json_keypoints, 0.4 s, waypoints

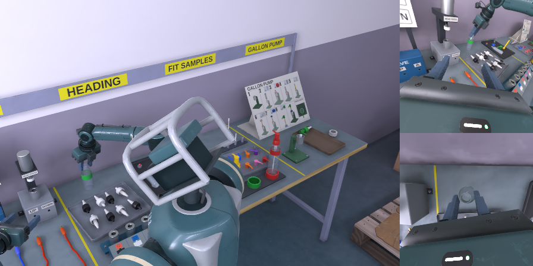R 704 -297 123, 33 -8 -94, -25 -97 -1, 35. L 609 92 190, 32 -92 -24, -94 -33 0, 76. Base. Camera -298 633 1052, 37 -77 -51, -90 -44 0
{"right": {"points": [664.3, -287.1, 235.7, 710.7, -270.0, 123.0, 696.9, -323.1, 122.6]}, "left": {"points": [570.5, 202.1, 218.8, 564.3, 76.3, 190.2, 654.5, 108.2, 190.4]}, "base": [0.0, 0.0, 0.000]}

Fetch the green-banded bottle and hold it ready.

{"right": {"points": [665.5, -287.4, 231.8, 707.7, -287.1, 119.0, 702.6, -306.4, 118.8]}, "left": {"points": [570.4, 202.0, 218.8, 564.4, 76.1, 190.4, 654.5, 108.1, 190.4]}, "base": [0.0, -0.1, 0.000]}
